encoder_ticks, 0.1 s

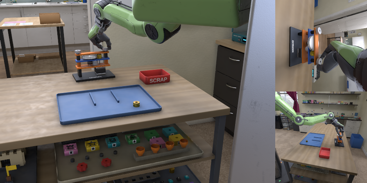R joints 37 27 63 -61 -28, 643 -498 989, -5 -62 -79, 99 6 -11, 11, tips 15 29 124, 15 65 125, 7 45 63, -10 43 56. Torso joints 810. Base. Camera -135 445 1245, 51 -78 -36, -84 -54 -1
2472,2356,2762,1349,1733,11,15,29,124,15,65,125,7,45,63,-10,43,56,810,0,0,2048

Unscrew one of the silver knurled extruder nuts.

2421,2358,2818,1393,1655,0,16,31,123,15,61,124,7,45,63,-10,42,56,810,0,0,2048
